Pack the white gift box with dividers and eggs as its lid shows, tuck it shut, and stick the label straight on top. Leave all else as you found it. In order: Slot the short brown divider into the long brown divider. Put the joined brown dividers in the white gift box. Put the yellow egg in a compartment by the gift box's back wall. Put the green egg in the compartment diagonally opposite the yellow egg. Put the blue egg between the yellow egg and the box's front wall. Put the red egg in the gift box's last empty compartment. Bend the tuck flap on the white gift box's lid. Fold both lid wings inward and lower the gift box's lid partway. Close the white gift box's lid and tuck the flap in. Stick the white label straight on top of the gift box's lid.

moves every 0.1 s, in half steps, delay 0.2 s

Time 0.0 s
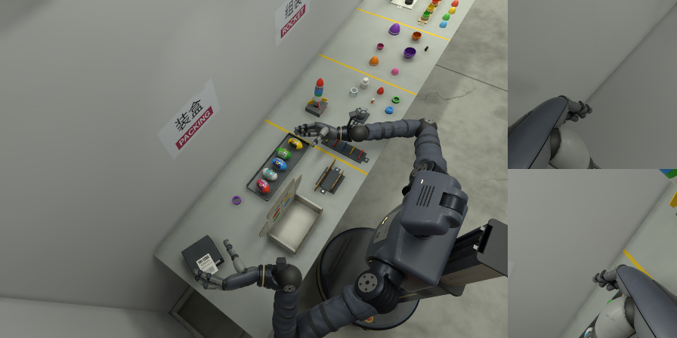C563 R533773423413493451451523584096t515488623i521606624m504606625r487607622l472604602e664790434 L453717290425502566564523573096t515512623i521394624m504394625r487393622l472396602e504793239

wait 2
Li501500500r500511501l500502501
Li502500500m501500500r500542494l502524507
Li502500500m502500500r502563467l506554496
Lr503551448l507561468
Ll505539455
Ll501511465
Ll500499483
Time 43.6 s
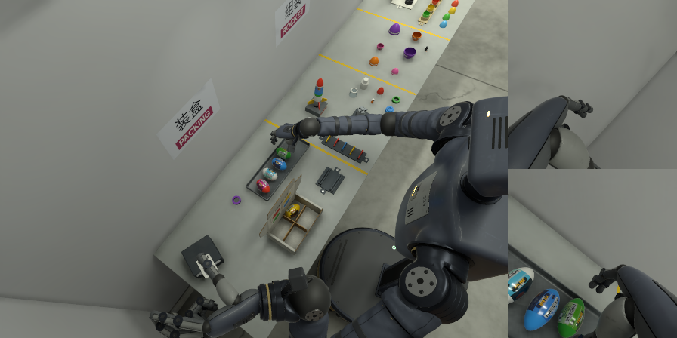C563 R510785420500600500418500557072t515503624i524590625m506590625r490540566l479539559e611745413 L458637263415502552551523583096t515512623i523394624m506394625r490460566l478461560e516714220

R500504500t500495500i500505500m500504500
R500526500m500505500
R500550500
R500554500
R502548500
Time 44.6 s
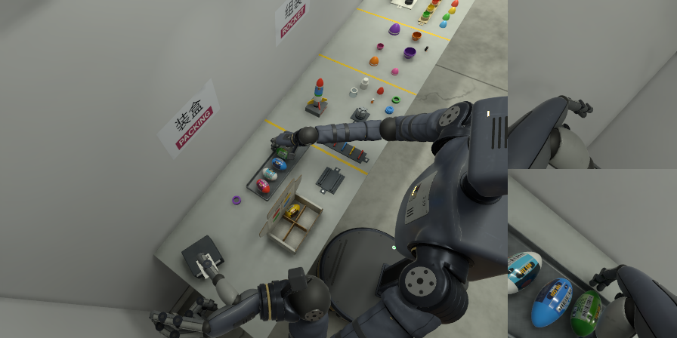C563 R510799420500600500418500557082t515498624i524595625m506595625r490540566l479539559e611748409 L458637262415502552551523583096t515512623i523394624m506394625r490460566l478461560e516714220

hold
hold
Rt500504500i500496500m500496500
Rt500505500i500495500m500495500
Rm500495500
Rt500504500i500495500m500502500
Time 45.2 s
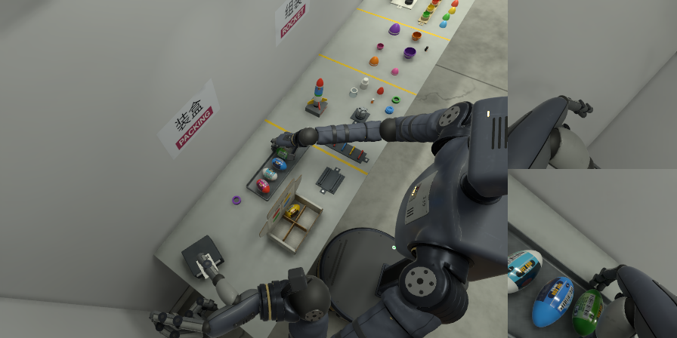C563 R510800420500600500419500558078t515500625i524593625m506593625r490540566l479539559e611749409 L458637262415502552551523583096t515512623i523394624m506394625r490460566l478461560e516714220

Rt500504500i500495500
Rt500504500i500495500
Rt500504500i500495500
Rt500504500i500495500
Rt500504500i500495500
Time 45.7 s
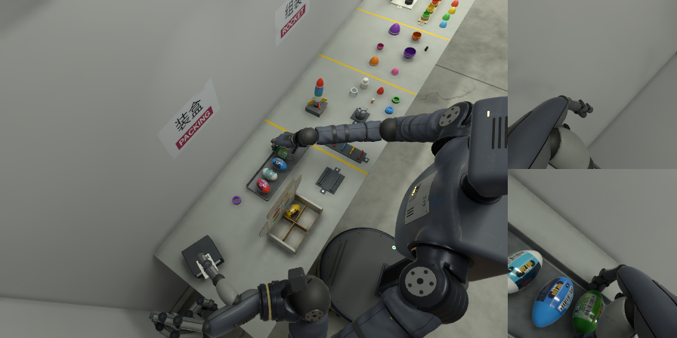C563 R510800420500600500419500558068t515506624i524585625m506594625r490540566l479539559e611749409 L458637262415502552551523583096t515512623i523394624m506394625r490460566l478461560e516714220

Rt500504500i500495500
Rt500504500i500495500
Rt500499500i500495500
Ri500495500
Ri500495500
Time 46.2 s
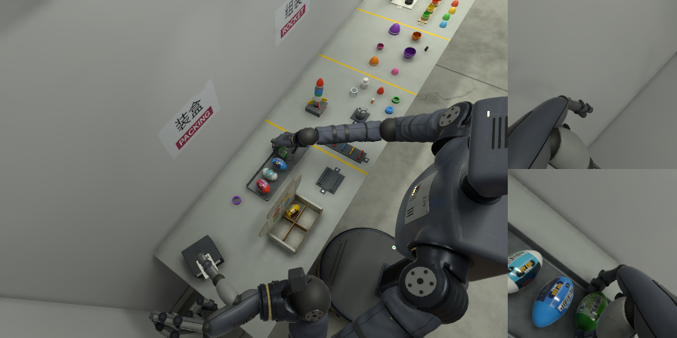C563 R510800420500600500419500558060t515511624i524578625m506594625r490540566l479539559e611749409 L458637262415502552551523583096t515512623i523394624m506394625r490460566l478461560e516714220

Ri500495500
Ri500495500
Ri500495500
Ri500494500
Ri500494500
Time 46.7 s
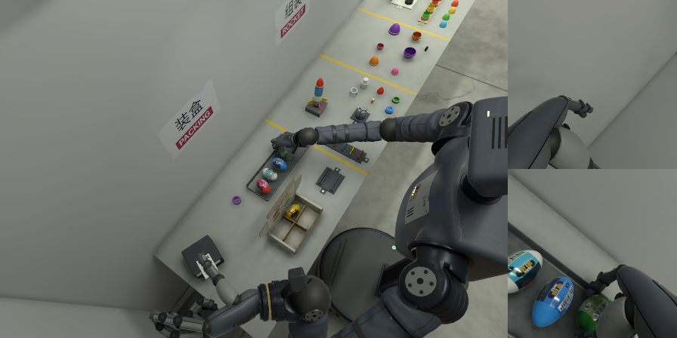C563 R510800420500600500419500558058t515509624i524570626m506594625r490540566l479539559e611749409 L458637263415502552551523583096t515512623i523394624m506394625r490460566l478461560e516714220

Ri500494500
Ri500494500
Ri500494500
Ri500494500
Ri500494500
